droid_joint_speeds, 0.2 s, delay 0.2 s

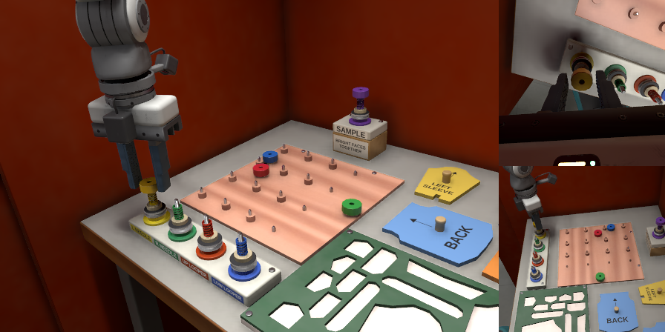R joints -7 32 119 0 28 -166, 513 51 77, 0 0 -100, -13 -99 0, 36. Torso joints 526. Base. Camera 7 -243 368, 86 25 -45, 23 -97 -9

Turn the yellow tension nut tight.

[0.00, 0.00, 0.00, 0.00, 0.00, 0.00, 0.84, 0.000, 0.000, 0.000, 0.00]
